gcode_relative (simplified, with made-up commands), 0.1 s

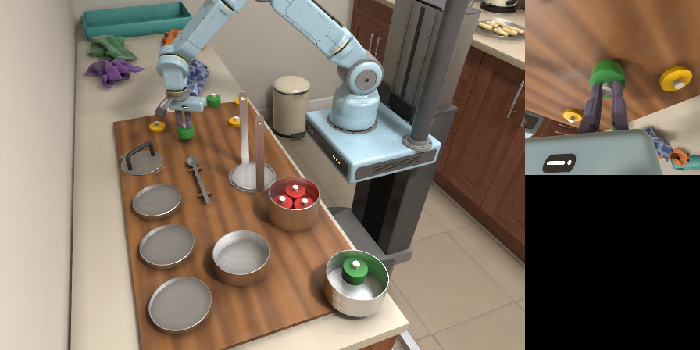R 607 -102 913, 0 0 -100, 87 -50 0, 14. Base. Camera 730 971 1544, -27 -74 -62, -94 34 0

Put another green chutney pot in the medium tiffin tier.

G91 G1 X1.3 Y20.5 Z6.2 A0.0 B0.0 C0.0 S0.0
